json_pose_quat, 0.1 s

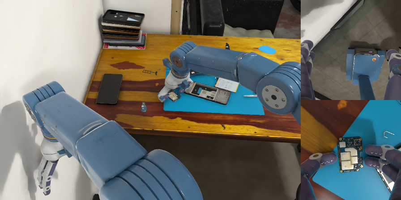R 780 -238 765, 28 -9 -95, -7 -99 8, 45, tips 0 -31 129, 12 30 130, -12 30 131. L 659 225 885, 0 0 -100, 0 -100 0, 126, tips 0 75 145, 12 -74 147, -12 -74 147. Camera 220 331 1533, 54 -45 -71, -65 -76 -1
{"right": {"position": [0.780, -0.238, 0.765], "rotation": [0.043, 0.988, -0.030, 0.145], "gripper": 0.045, "thumb": [0.000, -0.031, 0.129], "index": [0.012, 0.030, 0.130], "middle": [-0.012, 0.030, 0.131]}, "left": {"position": [0.659, 0.225, 0.885], "rotation": [0.000, 1.000, 0.000, -0.002], "gripper": 0.126, "thumb": [0.000, 0.075, 0.145], "index": [0.012, -0.074, 0.147], "middle": [-0.012, -0.074, 0.147]}}

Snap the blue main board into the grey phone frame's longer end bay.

{"right": {"position": [0.780, -0.237, 0.760], "rotation": [0.043, 0.988, -0.030, 0.146], "gripper": 0.049, "thumb": [0.000, -0.035, 0.132], "index": [0.012, 0.031, 0.131], "middle": [-0.012, 0.030, 0.133]}, "left": {"position": [0.660, 0.225, 0.885], "rotation": [0.000, 1.000, 0.000, -0.001]}}
